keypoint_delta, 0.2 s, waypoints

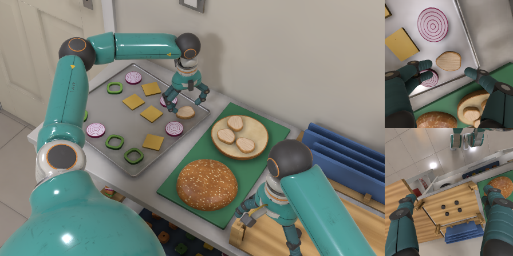R 185 885 521, 0 100 0, -63 0 78, 126, tips 0 -75 146, 12 74 147, -12 74 147. L 23 1123 1107, 1 100 0, 94 -1 33, 58, tips 0 38 136, 12 -37 138, -12 -38 138. Base. Camera 1168, 3 74 67, 100 -4 0

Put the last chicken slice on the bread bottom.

R500500500 L501514501504500501495499498t500501502i500499502m500498502
